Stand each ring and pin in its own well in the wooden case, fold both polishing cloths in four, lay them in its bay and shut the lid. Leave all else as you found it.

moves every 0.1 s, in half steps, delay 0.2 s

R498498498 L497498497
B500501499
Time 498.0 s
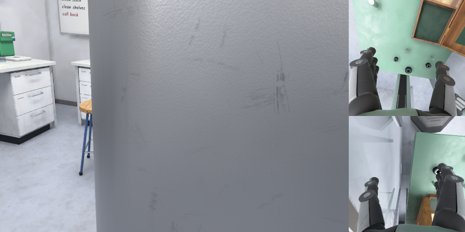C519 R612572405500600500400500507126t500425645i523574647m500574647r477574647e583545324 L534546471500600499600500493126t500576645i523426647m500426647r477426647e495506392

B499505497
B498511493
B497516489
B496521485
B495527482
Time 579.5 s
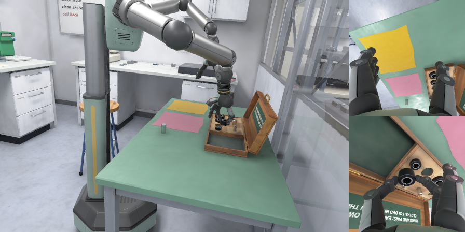C519 R568593520518597516446496584033t500473645i523582644m500525646r477581644e503500461 L561564637500600500585500447126t500576645i523426647m500426647r477426647e510449675

R494528546502492500500
R495522522
hold
R498500500
R498498498
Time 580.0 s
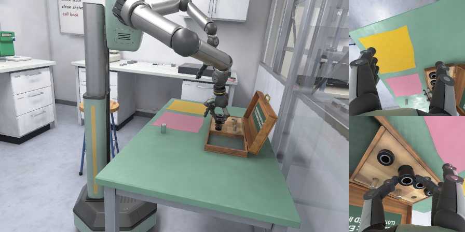C519 R567600537516597518438496579033t500473645i523582644m500525646r477581644e509505470 L561564637500600500585500447126t500576645i523426647m500426647r477426647e510449675

hold
hold
hold
R500498498
R502498498
hold
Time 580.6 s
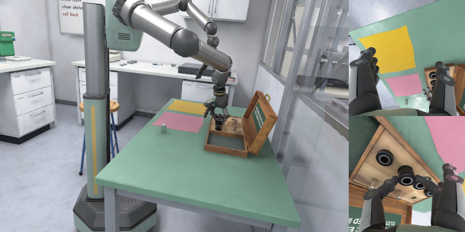C519 R567600537516597518438496579033t500473645i523582644m500525646r477581644e509506470 L561564637500600500585500447126t500576645i523426647m500426647r477426647e510449675

hold
R497500503498500498500
R497504503
R496508501
R498510500
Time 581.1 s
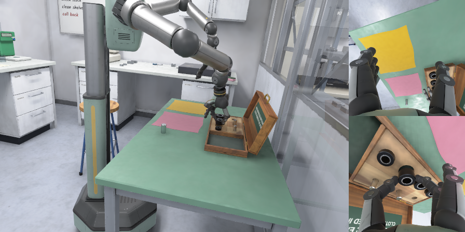C519 R567601537517597518438497579033t500473645i523582644m500525646r477581644e509506471 L561564637500600500585500447126t500576645i523426647m500426647r477426647e510449675

R498510500
R498508500
hold
hold
R498500500t500510497m500486496
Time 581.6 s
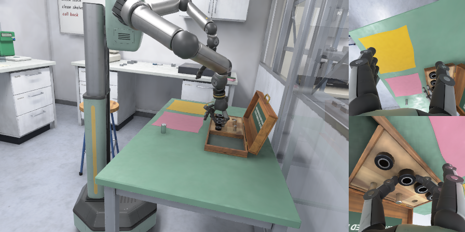C519 R567604536517597517438497579033t500474645i523582644m500525646r477581644e509507471 L561564637500600500585500447126t500576645i523426647m500426647r477426647e510449675

Rt500503499m500495499
Rt500499500m500501500
R496498501
R492480500t500498500
R483460496t500499500
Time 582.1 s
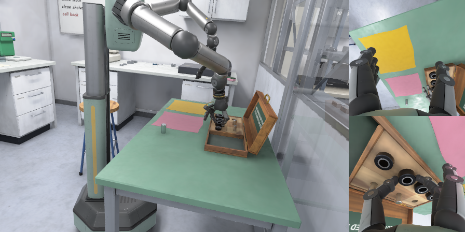C519 R567604536517597517438497579036t500473644i523582644m500527646r477581644e509507471 L561564637500600500585500447126t500576645i523426647m500426647r477426647e510449675

R461450488499510504500t500498500i500503499m500502500r500503499
R434454480498520509500t500497500i500511493r500512493
R416464474498522509500i500514490m500503500r500512492
R407478469498522509500i500511492r500510494
R403490468496522509500i500509493r500509493
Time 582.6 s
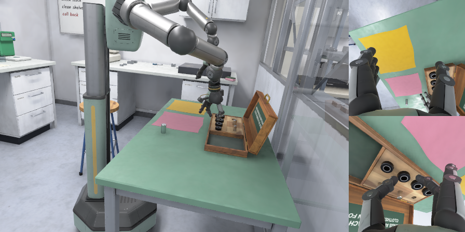C519 R557594533515598515446495584040t500470645i523588641m500528646r477587641e506503466 L561564637500600500585500447126t500576645i523426647m500426647r477426647e510449675

R403494470496522509500r500510492e466486467
R401496471496522511500
R403496470496522511500i500504497
R403496470496522509500r500503498
R403496470498522509500
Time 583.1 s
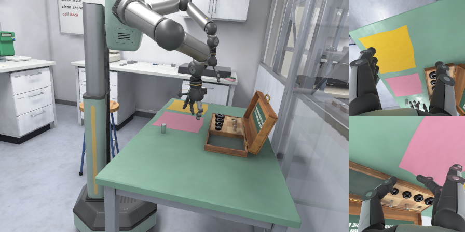C519 R531592525510599509465494594042t500469645i523594636m500529646r477601631e495500455 L561564637500600500585500447126t500576645i523426647m500426647r477426647e510449675

R403498468498520509500i500504496
R403500468498520509500i500504496
R410506473496520509500
R421512477496520509500i500507494
R446518485497516507500
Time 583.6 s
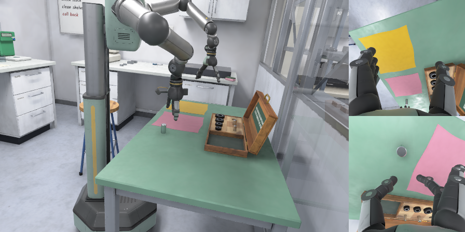C519 R505591516503600506485495599042t500469645i523597634m500529646r477603629e482496447 L561564637500600500585500447126t500576645i523426647m500426647r477426647e510449675

R470520492499510504500i500504496
R487512499i500501498
hold
Ri500501499
R498498500i500501500
